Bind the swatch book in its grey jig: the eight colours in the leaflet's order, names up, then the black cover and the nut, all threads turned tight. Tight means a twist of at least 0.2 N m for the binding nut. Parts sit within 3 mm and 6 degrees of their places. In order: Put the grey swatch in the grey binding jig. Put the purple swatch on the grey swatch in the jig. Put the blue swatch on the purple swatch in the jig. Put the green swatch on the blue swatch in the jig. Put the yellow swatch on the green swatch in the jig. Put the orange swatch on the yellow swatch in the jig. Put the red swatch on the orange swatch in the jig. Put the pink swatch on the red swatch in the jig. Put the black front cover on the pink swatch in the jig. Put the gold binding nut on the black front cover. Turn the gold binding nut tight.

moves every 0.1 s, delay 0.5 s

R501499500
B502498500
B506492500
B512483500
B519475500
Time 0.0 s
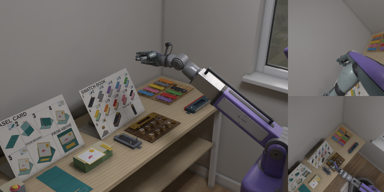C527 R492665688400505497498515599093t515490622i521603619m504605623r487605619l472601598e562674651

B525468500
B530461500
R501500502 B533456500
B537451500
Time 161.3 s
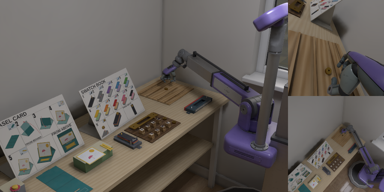C527 R542774849500600501402500481017t517523604i517573606m506537587r492531578l482532571e579726836

R499513496500507501500
R498520495500508501500
R498523496500508500500
R499521498
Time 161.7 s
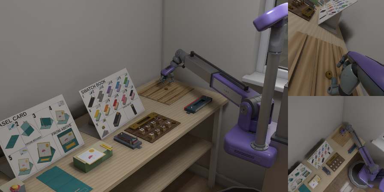C527 R540775847500600500406500466017t517523604i517573606m506537587r492531578l482532571e576726838

R500516499500502500500
hold
R501502499
Ri500501500
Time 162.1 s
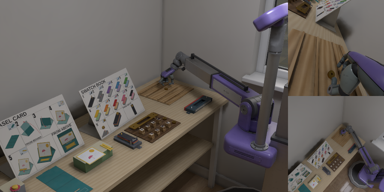C527 R539779846500600500404499472017t517523604i517573606m506537587r492531578l482532571e577731835

Rt501503499i500497500
Rt501505500i501496501
hold
Rt500503500i500496500
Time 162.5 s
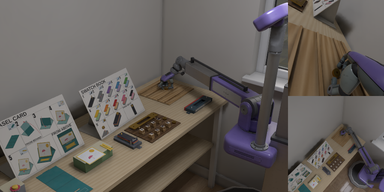C527 R539786845499600499402499478016t517523604i517572605m506537587r492531578l482532571e577736833

Rt500502500i500495500
hold
R502502500t500502500i501495500
Rt500502500
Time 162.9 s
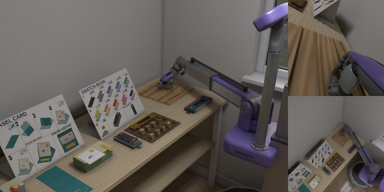C527 R538786845499600499402499478013t517526604i517571605m506537587r492531578l482532571e577736833

Ri501495500
Rt500502500
hold
Rt500502499i500495499
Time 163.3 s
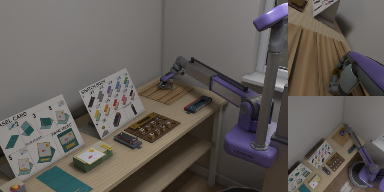C527 R538786845499600499402499478010t517529604i517570605m506537587r492531578l482532571e577736833

hold
Rt500502500
Rt500497500i500499500
Rt501500499i501496499m500499498r500500497l501500498
R502502500t501501498i501495498m500498496r500499496l501499496
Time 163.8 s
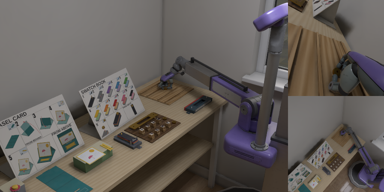C527 R538786845499600499402499478007t517531604i517570606m506537587r492531578l482532571e577736833

Rm500498496r500499496l502499496
Rt500502499m500498496r500499496l502499496
Rm500498496r500499496l502499496
Rt500502500i500497500m500499496r500499496l501499496
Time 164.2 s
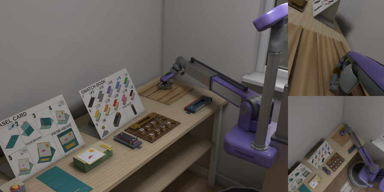C527 R538786845499600499402499478006t517532604i517569605m506537587r492531578l482532571e577736833

Rm500499496r500499496l501500497
Rm500499496r500499496l501500498
Ri500496499m500499496r500499496l500500498
Rt500502499m500500496r500500496
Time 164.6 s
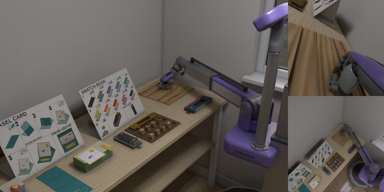C527 R538787845499600499402499478004t518532603i518567604m506534582r492530574l483531566e577737833

Rl500501499
R502499500m500500498r500500497
R501496500
R501492500t500503499r500500497
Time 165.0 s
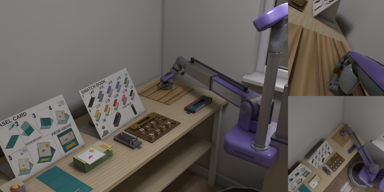C527 R538786845499600499402499478003t518532603i518567604m506533577r492529570l484530561e577737833

R501487499i500497500
R501478499
R499470496
R495466481
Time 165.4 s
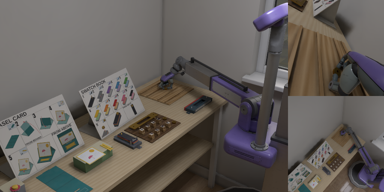C527 R539786845499600499402499478003t518531603i518567604m507533573r492529567l483531559e577736833

R491467465
R488476451t501504498i501496498
R486486445
R484492442
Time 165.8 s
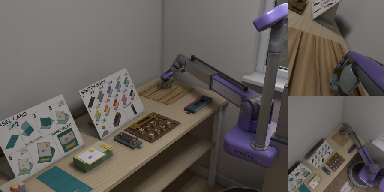C527 R539780845500600500402499478003t518531603i518566605m507532573r492529566l483531559e577732833

R483493443
R482493442
R482494443
R481495443
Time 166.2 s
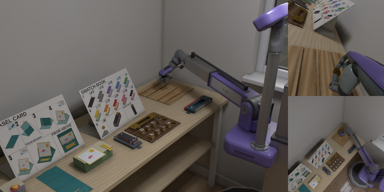C527 R534769831500600500402500478003t518531603i518566605m507532573r492529566l483531559e575722822

R481496444
R479497444
R479497444
R478498444
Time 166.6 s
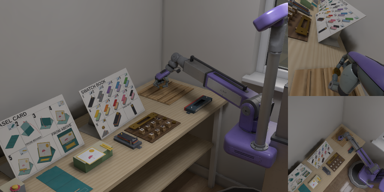C527 R527767807500600500402500478003t518531603i518566605m507532573r492529566l483531559e569720800

R478498444
R478499445
R477499445500498501500
R476500446500494501500
